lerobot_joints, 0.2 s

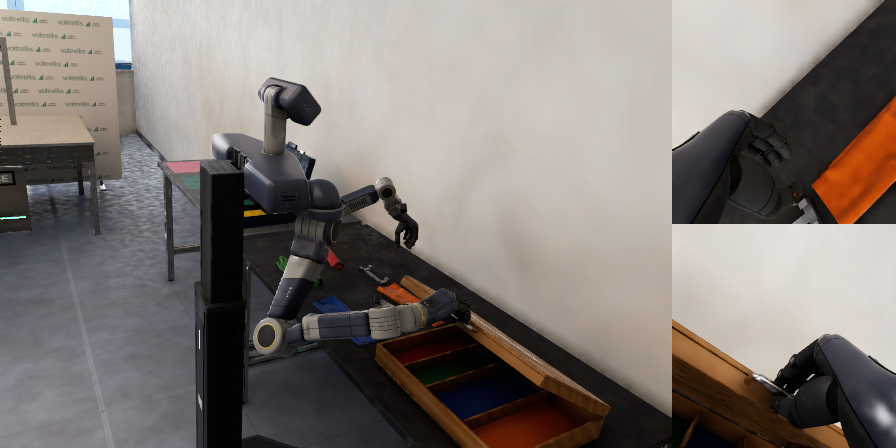R joints -38 -30 102 109 105 -60 -62, 359 -464 1133, 77 5 -63, 63 4 77, 2, tips 15 39 125, 21 56 126, 4 56 125, -12 56 122, -27 58 109. L joints 19 51 -38 78 23 -87 18, 612 148 1044, -9 -1 -100, -99 8 9, 28, tips 15 -25 124, 21 -69 125, 4 -68 125, -12 -69 122, -28 -71 109. Torso joints 687. Base. Camera -475 -1376 1799, 43 83 -35, 90 -43 8
{"right_j1.pos": -38.4, "right_j2.pos": -30.0, "right_j3.pos": 102.5, "right_j4.pos": 109.1, "right_j5.pos": 105.2, "right_j6.pos": -60.1, "right_j7.pos": -62.3, "right_grip.pos": 3, "right_thumb_x.pos": 14.8, "right_thumb_y.pos": 38.5, "right_thumb_z.pos": 124.5, "right_index_x.pos": 20.9, "right_index_y.pos": 55.9, "right_index_z.pos": 125.6, "right_middle_x.pos": 3.9, "right_middle_y.pos": 56.0, "right_middle_z.pos": 125.2, "right_ring_x.pos": -12.4, "right_ring_y.pos": 56.4, "right_ring_z.pos": 122.0, "right_little_x.pos": -27.3, "right_little_y.pos": 58.2, "right_little_z.pos": 109.4, "left_j1.pos": 18.6, "left_j2.pos": 50.7, "left_j3.pos": -38.2, "left_j4.pos": 78.3, "left_j5.pos": 23.0, "left_j6.pos": -87.2, "left_j7.pos": 18.5, "left_grip.pos": 29, "left_thumb_x.pos": 15.0, "left_thumb_y.pos": -25.3, "left_thumb_z.pos": 124.1, "left_index_x.pos": 21.0, "left_index_y.pos": -68.5, "left_index_z.pos": 125.1, "left_middle_x.pos": 4.1, "left_middle_y.pos": -68.4, "left_middle_z.pos": 125.1, "left_ring_x.pos": -12.4, "left_ring_y.pos": -68.7, "left_ring_z.pos": 121.7, "left_little_x.pos": -27.9, "left_little_y.pos": -71.0, "left_little_z.pos": 109.2, "t1.pos": 687.0, "forward.pos": 0.0, "left.pos": 0.0, "turn_left.pos": 0.0}

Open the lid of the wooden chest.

{"right_j1.pos": -44.9, "right_j2.pos": -33.5, "right_j3.pos": 105.3, "right_j4.pos": 110.9, "right_j5.pos": 104.1, "right_j6.pos": -54.5, "right_j7.pos": -56.4, "right_grip.pos": 0, "right_thumb_x.pos": 15.4, "right_thumb_y.pos": 43.8, "right_thumb_z.pos": 122.8, "right_index_x.pos": 21.2, "right_index_y.pos": 55.9, "right_index_z.pos": 124.7, "right_middle_x.pos": 3.9, "right_middle_y.pos": 55.2, "right_middle_z.pos": 124.5, "right_ring_x.pos": -12.5, "right_ring_y.pos": 56.3, "right_ring_z.pos": 122.0, "right_little_x.pos": -28.0, "right_little_y.pos": 58.1, "right_little_z.pos": 109.3, "left_j1.pos": 18.6, "left_j2.pos": 50.7, "left_j3.pos": -38.2, "left_j4.pos": 78.2, "left_j5.pos": 23.0, "left_j6.pos": -87.1, "left_j7.pos": 18.4, "left_grip.pos": 29, "left_thumb_x.pos": 14.9, "left_thumb_y.pos": -25.4, "left_thumb_z.pos": 124.1, "left_index_x.pos": 21.0, "left_index_y.pos": -68.3, "left_index_z.pos": 125.0, "left_middle_x.pos": 4.1, "left_middle_y.pos": -68.7, "left_middle_z.pos": 125.1, "left_ring_x.pos": -12.9, "left_ring_y.pos": -68.4, "left_ring_z.pos": 122.0, "left_little_x.pos": -27.8, "left_little_y.pos": -71.2, "left_little_z.pos": 109.2, "t1.pos": 687.1, "forward.pos": -0.1, "left.pos": -0.1, "turn_left.pos": 0.0}
